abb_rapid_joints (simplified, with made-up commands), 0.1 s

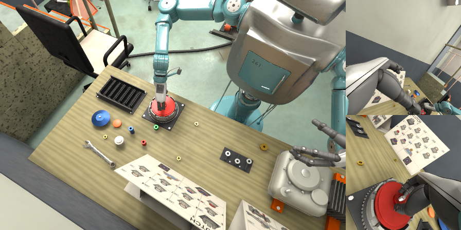R joints 66 71 -74 109 70 -43 9, 499 -310 83, -1 0 -100, 86 52 -1, 28, tips 15 24 124, 23 66 125, 7 66 125. L joints 53 34 12 112 91 -85 61, 481 213 464, -8 -96 -26, -99 10 -7, 96, tips 15 12 123, 21 -106 124, 4 -106 125. Torso joints 262. Base. Camera 855 53 977, -34 -28 -90, -63 78 -1
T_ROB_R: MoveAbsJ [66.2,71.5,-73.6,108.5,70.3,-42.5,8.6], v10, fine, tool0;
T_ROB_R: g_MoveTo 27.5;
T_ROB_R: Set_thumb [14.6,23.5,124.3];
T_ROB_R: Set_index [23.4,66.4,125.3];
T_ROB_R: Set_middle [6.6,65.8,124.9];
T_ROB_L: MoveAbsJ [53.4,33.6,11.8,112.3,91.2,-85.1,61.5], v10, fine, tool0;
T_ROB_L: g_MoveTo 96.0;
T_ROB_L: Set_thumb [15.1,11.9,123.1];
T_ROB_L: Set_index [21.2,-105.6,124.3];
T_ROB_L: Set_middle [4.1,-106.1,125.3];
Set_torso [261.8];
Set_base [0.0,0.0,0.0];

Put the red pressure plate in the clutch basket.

T_ROB_R: MoveAbsJ [66.2,71.4,-73.6,108.6,70.1,-42.7,8.8], v10, fine, tool0;
T_ROB_R: g_MoveTo 12.6;
T_ROB_R: Set_thumb [16.2,42.5,119.3];
T_ROB_R: Set_index [22.2,57.0,122.8];
T_ROB_R: Set_middle [6.0,56.5,121.5];
